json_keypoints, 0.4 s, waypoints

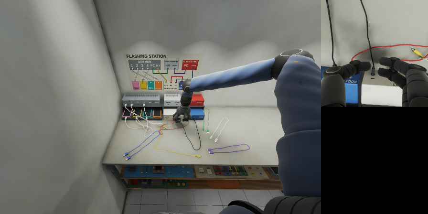R 745 -294 60, 8 -1 -100, 13 99 0, 17, tips 0 -20 159, 15 19 160, -15 19 160. Base. Camera 142 -20 761, 75 -11 -65, -15 -99 0
{"arm": {"points": [735.2, -292.8, 179.6, 742.6, -312.7, 60.0, 747.5, -275.7, 60.0], "thumb": [0.0, -20.4, 158.7], "index": [15.2, 19.3, 160.3], "middle": [-15.2, 19.5, 160.3]}, "base": [0.0, 0.0, 0.000]}

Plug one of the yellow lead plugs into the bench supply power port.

{"arm": {"points": [641.0, -292.4, 194.7, 633.1, -314.8, 74.9, 659.1, -277.5, 74.9], "thumb": [0.0, -24.4, 158.7], "index": [15.2, 23.3, 160.3], "middle": [-15.2, 23.5, 160.3]}}
